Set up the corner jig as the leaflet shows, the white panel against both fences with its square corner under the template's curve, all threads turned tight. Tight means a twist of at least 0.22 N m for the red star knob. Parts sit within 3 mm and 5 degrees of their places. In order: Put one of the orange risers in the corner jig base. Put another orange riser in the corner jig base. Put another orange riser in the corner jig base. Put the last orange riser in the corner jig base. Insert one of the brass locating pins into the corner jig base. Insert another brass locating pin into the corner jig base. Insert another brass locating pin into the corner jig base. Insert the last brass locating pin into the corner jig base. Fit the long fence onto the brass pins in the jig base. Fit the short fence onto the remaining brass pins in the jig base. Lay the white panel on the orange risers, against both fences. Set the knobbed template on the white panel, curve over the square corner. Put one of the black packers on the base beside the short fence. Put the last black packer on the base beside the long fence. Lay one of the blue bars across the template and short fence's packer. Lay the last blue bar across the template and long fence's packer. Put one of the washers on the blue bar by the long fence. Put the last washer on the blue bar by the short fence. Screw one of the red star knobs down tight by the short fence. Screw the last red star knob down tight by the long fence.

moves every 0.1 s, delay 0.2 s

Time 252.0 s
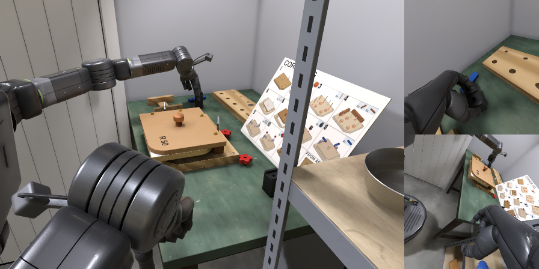C528 R480588320500600500506500600035t515512624i515581625m506543575r490540567l479539559e445566233 L496610545526597501503500400034t515480624i523431626m506431625r490459558l479459553e414568481

L485481477500516500500
L484483475500518500500r499499499
L485484474499518500500
L485484473499519500500
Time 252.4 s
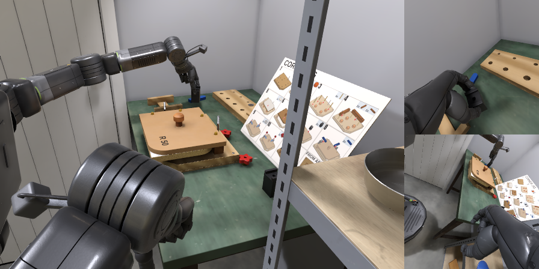C528 R480588320500600500506500600035t515512624i515581625m506543575r490540567l479539559e445566233 L492600538526597497487501401034t515480624i523431626m506431625r490459556l478458551e402566487

L485483472499519500500
L485483473500519500500e474495505
L485484473500519500500
L485484473499519500500
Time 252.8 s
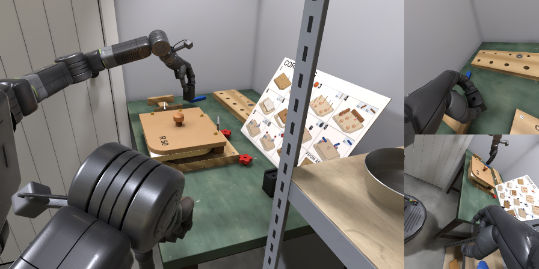C528 R480588320500600500506500600035t515512624i515581625m506543575r490540567l479539559e445566233 L485594526524597490461500408034t515480624i523431626m506431625r490458556l478458551e388566491

L485483473499519500500
L485483473500519500500
L485484473500519500500
L485484473499519500500
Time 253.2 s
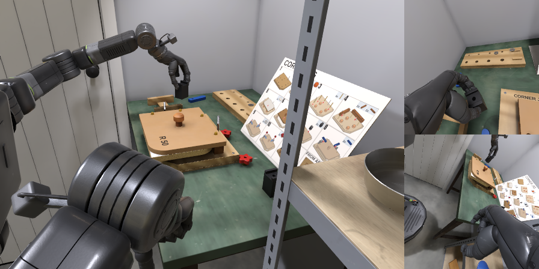C528 R480588320500600500506500600035t515512624i515581625m506543575r490540567l479539559e445567233 L479588515520597484437500422034t515480624i523431626m506431625r490458556l478458551e379565492

L485484473499518500500
L486484473499518500500
L486484474500518500500
L486486474500518500500
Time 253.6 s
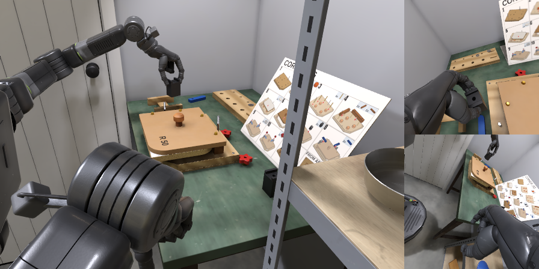C528 R480588320500600500506500600035t515512624i515581625m506543575r490540567l479539559e445567233 L472581503515597479418500443034t515480624i523431626m506431625r490458556l478458551e372565493

L488494478499516500500
L491504483499512501500
L495512490
L498514496500502500500
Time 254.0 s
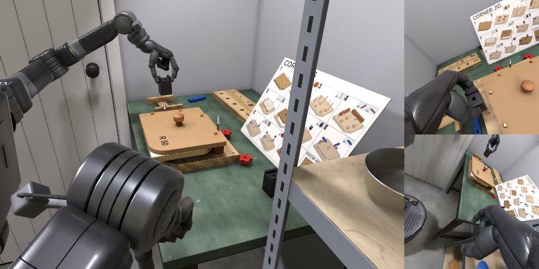C528 R480588320500600500506500600035t515512624i515581625m506543575r490540567l479539559e445566233 L466577493509597476406500465034t515480624i523431626m506431625r490458556l478458551e368565492

L499509500
L500502500
hold
hold
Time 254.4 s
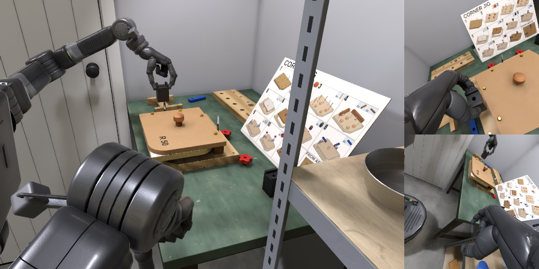C528 R480588320500600500506500600035t515512624i515581625m506543575r490540567l479539559e445567233 L465582490507597475404500471034t515480624i523431626m506431625r490458556l478458551e366566492

hold
hold
L500499499
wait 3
Lr500499500l501502502
hold
hold
Ll501502501
Ll501502501
Ll502502501
hold
hold
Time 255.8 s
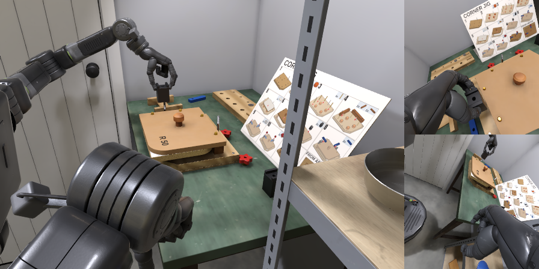C528 R480588320500600500506500600035t515512624i515581625m506543575r490540567l479539559e445567233 L465582490507597475404500471034t515480624i523431626m506431625r490457556l480462554e366566492

hold
L501499500
L503499501499499500500
hold
L501499500499500500500
L500500500
L499502499
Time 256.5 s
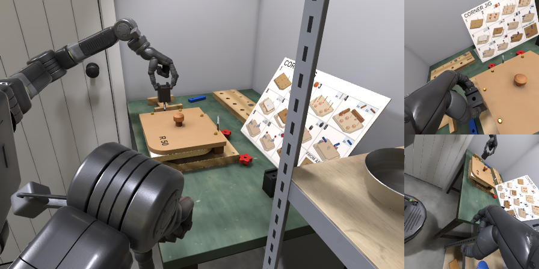C528 R480588320500600500506500600035t515512624i515581625m506543575r490540567l479539559e445567233 L466582490508596474405499470034t515480624i523431626m506431625r490457556l480462554e367566492

L499504499
L500504499
L500504500
L499504500
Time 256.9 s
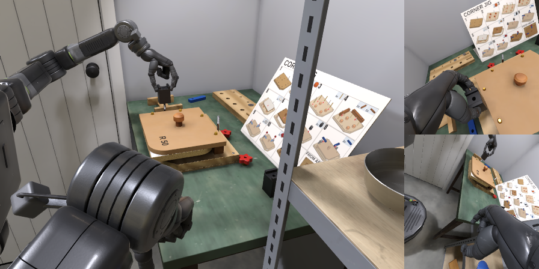C528 R480588320500600500506500600035t515512624i515581625m506543575r490540567l479539559e445567233 L466584490507596474405499470034t515480624i523431626m506431625r490457556l480462554e367566492

L499504499
L500504499
L500504499
L499504499
